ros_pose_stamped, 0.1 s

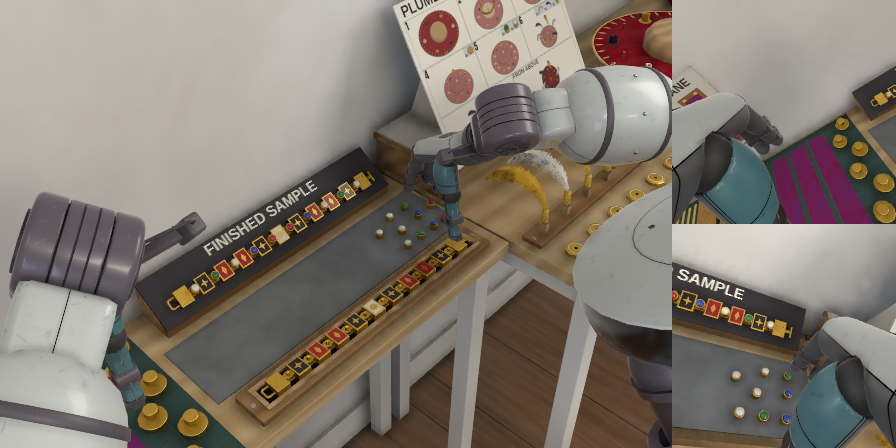R 689 -310 860, 4 10 -99, 94 -34 0, 86, tips 22 -14 152, 22 130 153, 9 54 93. L 641 322 1079, 0 0 -100, -100 0 0, 119, tips 22 14 152, 30 -130 154, 6 -130 154. Base. Camera 72 514 1689, 55 -53 -64, -73 -69 -5
right_pose: {position: {x: 0.6888, y: -0.3097, z: 0.8597}, orientation: {x: -0.818, y: -0.573, z: -0.044, w: 0.032}}
right_gripper: {position: 0.0857}
right_thumb: {thumb_x: 0.0215, thumb_y: -0.0141, thumb_z: 0.1517}
right_index: {index_x: 0.0219, index_y: 0.1297, index_z: 0.1528}
right_middle: {middle_x: 0.0089, middle_y: 0.0543, middle_z: 0.0925}
left_pose: {position: {x: 0.6414, y: 0.3215, z: 1.0789}, orientation: {x: 0.707, y: -0.707, z: 0.000, w: 0.000}}
left_gripper: {position: 0.1190}
left_thumb: {thumb_x: 0.0215, thumb_y: 0.0136, thumb_z: 0.1519}
left_index: {index_x: 0.0299, index_y: -0.1296, index_z: 0.1536}
left_middle: {middle_x: 0.0058, middle_y: -0.1301, middle_z: 0.1545}
base: {forward: 0.0000, left: 0.0000, turn_left: 0.000}

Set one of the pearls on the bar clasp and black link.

right_pose: {position: {x: 0.6911, y: -0.3099, z: 0.8597}, orientation: {x: -0.823, y: -0.565, z: -0.044, w: 0.031}}
right_gripper: {position: 0.0741}
right_thumb: {thumb_x: 0.0215, thumb_y: -0.0031, thumb_z: 0.1537}
right_index: {index_x: 0.0220, index_y: 0.1247, index_z: 0.1548}
right_middle: {middle_x: 0.0089, middle_y: 0.0543, middle_z: 0.0927}
base: {forward: 0.0000, left: 0.0001, turn_left: 0.000}
